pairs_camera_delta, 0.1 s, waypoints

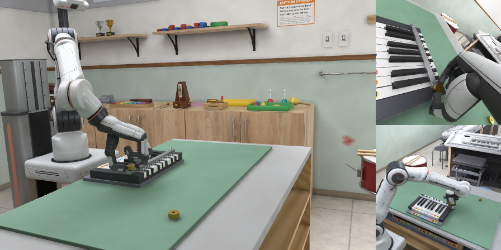R -178 143 1147, 9 98 18, 93 -15 33, 11, tips 24 44 155, 25 90 157, 9 62 105, -14 57 94, -31 56 84. Base. Camera 387, -4 -98 -17

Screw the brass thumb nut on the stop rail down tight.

position x=+0 y=+0 z=+0 rotation rx=-0.2 ry=+0.1 rz=-0.4 grip=-11 thumb thumb_x=+2 thumb_y=+12 thumb_z=-6 index index_x=+3 index_y=-14 index_z=-7 middle middle_x=+0 middle_y=+0 middle_z=-5 ring ring_x=+0 ring_y=+0 ring_z=-4 little little_x=+1 little_y=+1 little_z=-4 | base forward=+0 left=+0 turn_left=+0.0
